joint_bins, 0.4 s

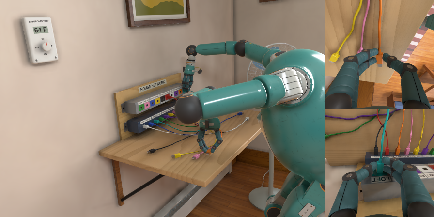R joints 107 78 -86 65 109 -80 -72, 610 -424 177, 15 12 -98, 14 98 14, 10, tips 0 -14 145, 12 12 146, -12 15 147. L joints 90 57 -74 133 79 -93 90, 346 141 42, 3 12 -99, -100 9 -2, 9, tips 0 13 145, 12 -11 146, -12 -13 146. Torso joints 431. Base. Camera 74 1220 553, 39 -88 -27, -92 -38 -9

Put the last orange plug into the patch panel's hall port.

136 136 129 141 125 120 144 61 128 119 130 128 135 129 128 135 129 163 102 140 101 158 116 84 0 128 128 128 128 128 128 128 128 128 129 128 128 128
